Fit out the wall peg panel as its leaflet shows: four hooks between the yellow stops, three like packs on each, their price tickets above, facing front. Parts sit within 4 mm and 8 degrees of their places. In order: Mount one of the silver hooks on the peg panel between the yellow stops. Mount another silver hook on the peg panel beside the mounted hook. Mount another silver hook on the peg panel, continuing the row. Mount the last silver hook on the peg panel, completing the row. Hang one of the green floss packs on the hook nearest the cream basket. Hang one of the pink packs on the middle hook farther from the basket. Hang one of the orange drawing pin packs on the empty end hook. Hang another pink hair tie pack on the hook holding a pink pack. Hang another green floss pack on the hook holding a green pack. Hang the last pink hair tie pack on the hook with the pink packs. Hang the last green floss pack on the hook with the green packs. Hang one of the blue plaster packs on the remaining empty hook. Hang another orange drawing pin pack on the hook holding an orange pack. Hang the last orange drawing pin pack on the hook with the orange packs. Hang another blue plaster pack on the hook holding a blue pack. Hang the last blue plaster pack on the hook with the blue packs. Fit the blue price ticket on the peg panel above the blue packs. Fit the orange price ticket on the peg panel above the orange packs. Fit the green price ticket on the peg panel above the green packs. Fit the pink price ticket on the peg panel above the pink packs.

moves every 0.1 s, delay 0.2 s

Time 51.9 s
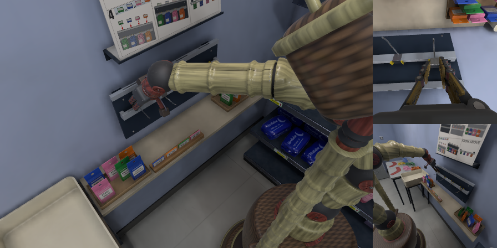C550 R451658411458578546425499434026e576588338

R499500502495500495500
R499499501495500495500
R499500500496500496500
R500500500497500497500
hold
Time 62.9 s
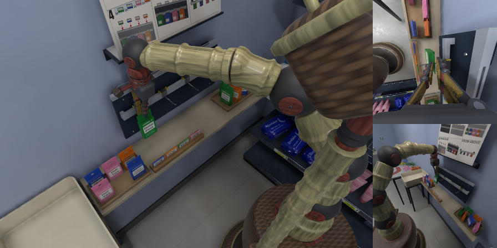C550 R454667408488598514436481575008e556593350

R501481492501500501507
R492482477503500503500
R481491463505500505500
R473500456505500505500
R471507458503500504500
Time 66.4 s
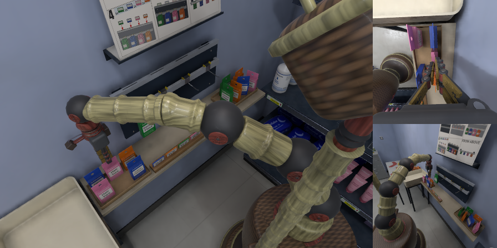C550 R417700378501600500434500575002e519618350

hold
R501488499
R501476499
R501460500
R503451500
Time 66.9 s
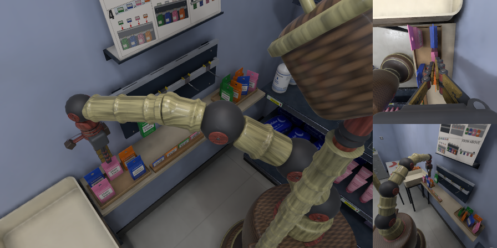C550 R417698378500600500434500575002e519618350

R502445499
R504447497
R511459490
R518473483
R523486478
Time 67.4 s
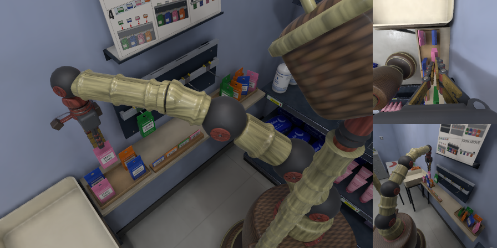C550 R417674378500600500434500575002e520614350

R524493476
R524498477
R523498478
R517494486
R511490497
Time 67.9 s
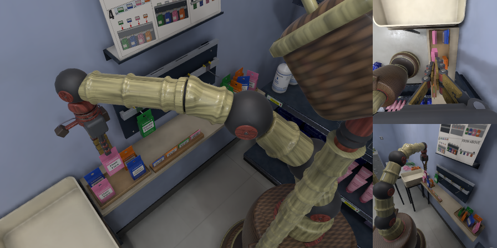C550 R429667365500600501434500575002e531604343

R515492511
R524496523
R533498532
R538497537
R539497538
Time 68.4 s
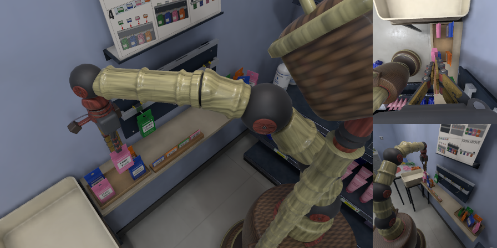C550 R438665369500600500434500575002e540598343

R539498538
R539499538
R539499539
R539498539
R539497539
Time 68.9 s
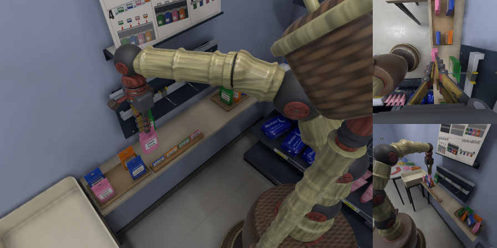C550 R461665389500600500434500575002e556591346

R539498539
R540499538
R539498538
R539497539
R539498539
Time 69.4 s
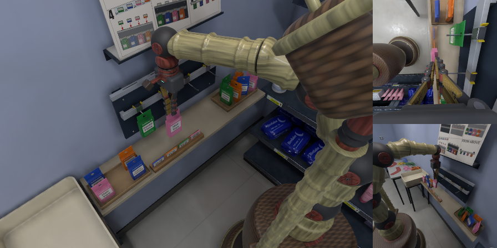C550 R483665409500600499434500575002e569588348

R539498539
R538498538
R535499536
R521499530
R507498523
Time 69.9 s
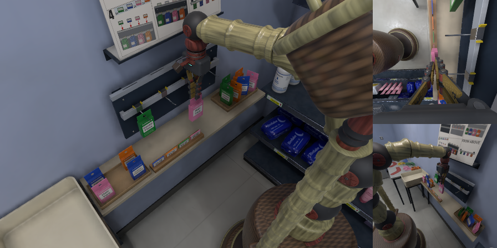C550 R503665426500600499434500575002e576587351

R500498512
hold
hold
hold
R498499504
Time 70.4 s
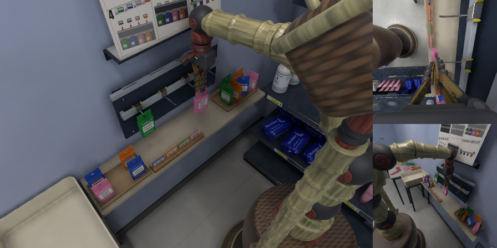C550 R508665436501600500434501575002e575588355

R493500509501501501500
R490501511502501502500
R490501510503500504500
R492500509505500505500
R493498509506500506500
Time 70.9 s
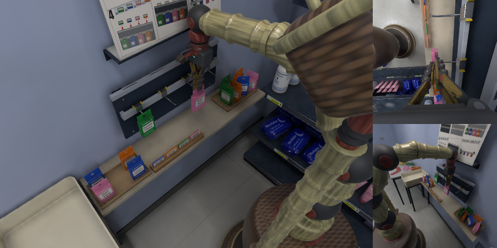C550 R505666440499600502435498576002e574589357

R492498508506500506500
R492499508506500505500
R493499507505500504500
R495499505503500504500
hold
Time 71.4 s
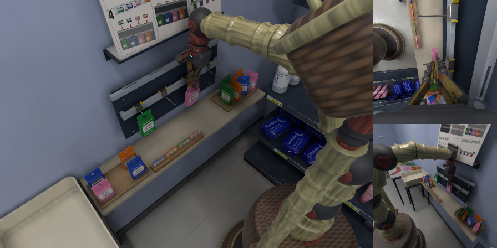C550 R501666446490599512435484575002e574589356

R501498501501500501500
hold
hold
R501500499500500500510
R502500499500500500503
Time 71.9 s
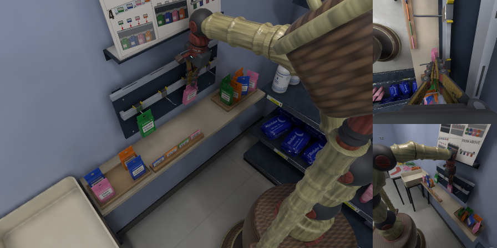C550 R500666447488598515436481574002e575589355

hold
hold
hold
hold
hold
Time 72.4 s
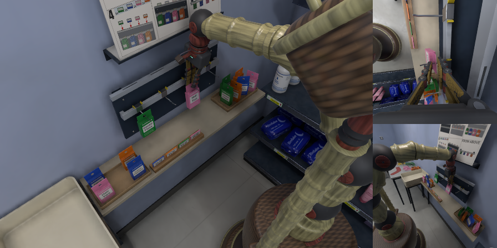C550 R500667447488598515436481574016e575589355

hold
hold
R503489498
R507481499500502500507
R519482504499508500500
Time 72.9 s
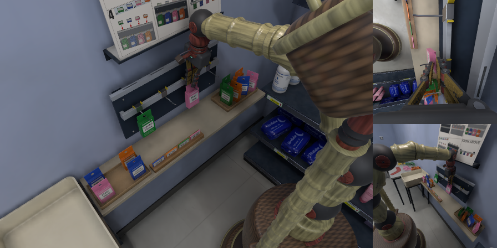C550 R500667447488598515436481574008e575589355

R530491511497514500500
R536496515497518500500
R537498517497519500500
R537498516497518499500
R536499515497518499500
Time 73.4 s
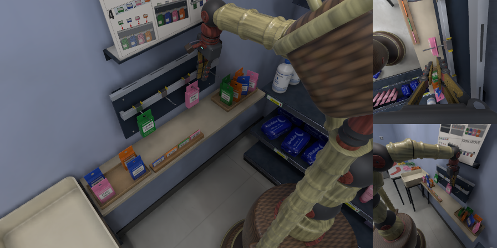C550 R513661451491599514454484587013e579587355

R536499515498518499500
R537498516498519499500
R537498516497519499500
R536499516497518499500
R535500516498518499500
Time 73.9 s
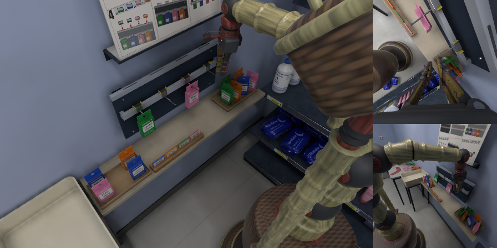C550 R533661459495599511487489598015e583587356

R533502517498518499500
R528508519497518499500
R522516522497518500500
R514524525498518500500
R509529527498519499500
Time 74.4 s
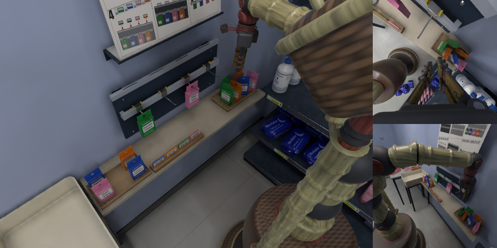C550 R550664467498600506521495598015e585588362

R505534529498519499500
R502538529498517499500
R500538524498514500500
R499535518499511500500
R500528509500506500500
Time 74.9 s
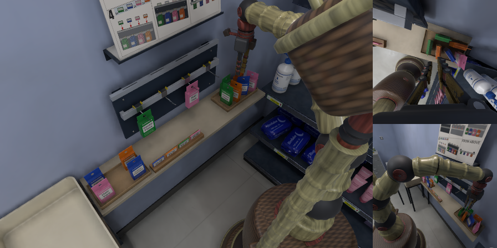C550 R554683483500600500552500586015e582596380

R501520503501502500500
R501509499
R501501499
hold
hold
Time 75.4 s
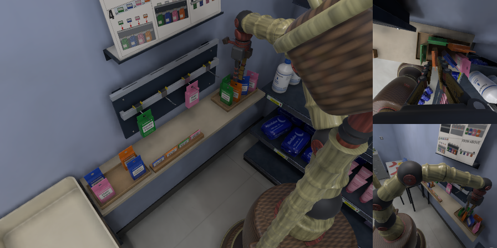C550 R554695486500600500559500581015e581601387

R501505500500501500500
R502511500500501501485
R502513500
R502510499
R501505499501500500500
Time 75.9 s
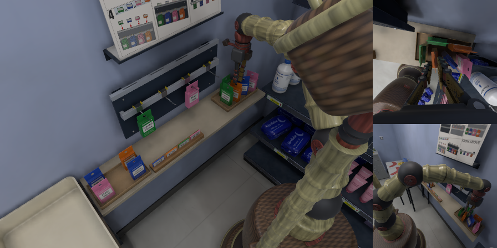C550 R554697487500600500559500581015e581602388

hold
R501497499
hold
hold
hold
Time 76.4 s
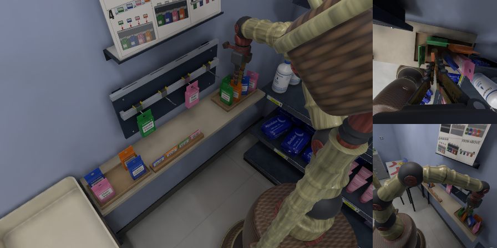C550 R554701487500600500559500581002e581602388

R501488499
R502477499
R505466496502495501500
R509462491503490502500
R512461488505486502500
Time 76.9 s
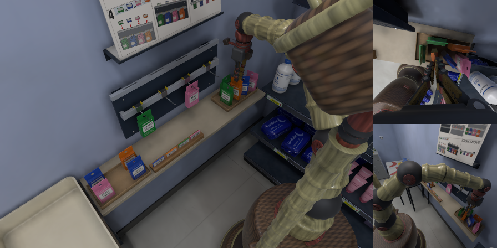C550 R555695487500600501559499581002e581601387

R514464486505483502500
R514465486505482503500
R515465487505482503500
R514465487506483502500
R513467486505483502500
